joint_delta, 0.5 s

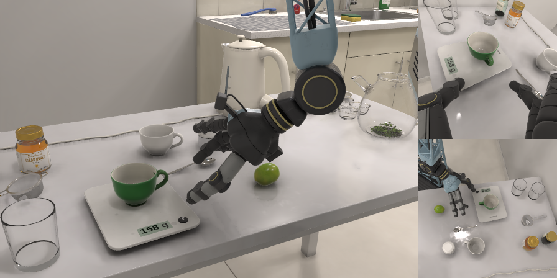R joints -82 54 -1 138 -16 -60 76, 85 570 825, -12 73 -68, 95 29 14, 97, tips 0 -62 176, 30 125 157, 0 59 178, -30 124 157. Torso joints 576. Camera -569 316 1202, 86 31 -40, 34 -94 1

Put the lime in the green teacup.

R642457429537201503515492t500502501i500500500m500493500r500500500
